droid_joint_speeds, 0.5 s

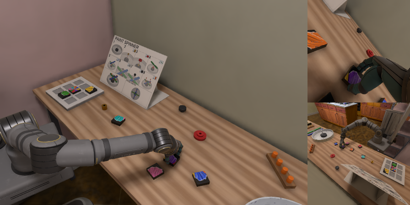R joints -98 -71 -106 79 -46 47 -38, 521 -267 859, 0 0 -100, 94 34 0, 44, tips 13 11 105, 18 68 106, 3 68 105. Torso joints 499. Base. Camera 139 -712 1556, 44 67 -60, 85 -53 2

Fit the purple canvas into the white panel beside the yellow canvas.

[0.07, 0.18, 0.04, 0.19, 0.02, -0.06, 0.21, 0.64, 0.001, 0.007, -0.001, 0.000, -0.007, 0.000, 0.000, -0.006, -0.001, 0.000, 0.000, 0.000, 0.000]
